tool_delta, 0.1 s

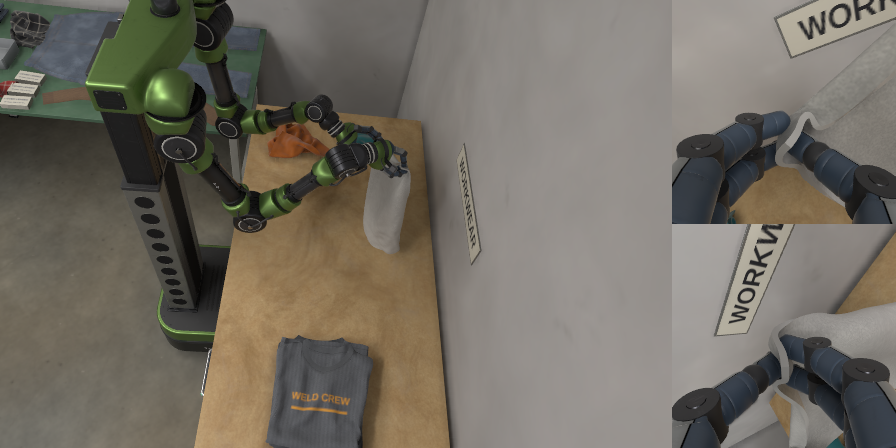R 316 1117 994, 72 67 21, -51 71 -49, 0, tips 0 -6 146, 12 4 147, -12 5 147. L 269 1218 1189, 95 30 12, -3 46 -88, 0, tips 0 7 145, 12 -4 147, -12 -2 147. Base. Camera 2432, 8 82 57, 99 -10 0

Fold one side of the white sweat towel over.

R511494504501501502500t500530481i500476486m500477487 L532472517492499502500t500472483i500523487m500523487 B500500500
